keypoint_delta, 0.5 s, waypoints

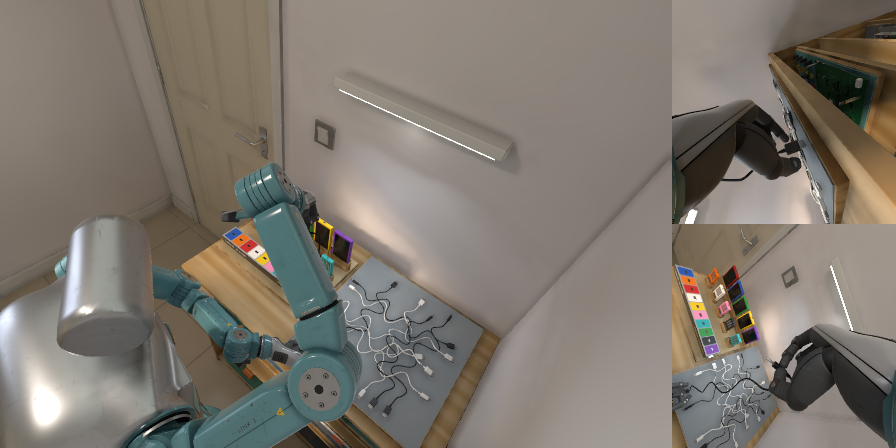R -7 536 490, 29 96 -7, 24 0 97, 0, tips 20 36 106, 21 53 108, 7 46 62. L 18 1002 470, 65 43 63, -73 9 68, 17, tips 15 -24 124, 15 -69 125, 6 -43 74. Base. Camera 1843, 6 71 70, 100 -9 0

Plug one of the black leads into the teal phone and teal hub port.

R500500500499500496501500504t501510495i500491494m500500500 L500500500508499493492501507t500493500i500509500m500500500 B500500500
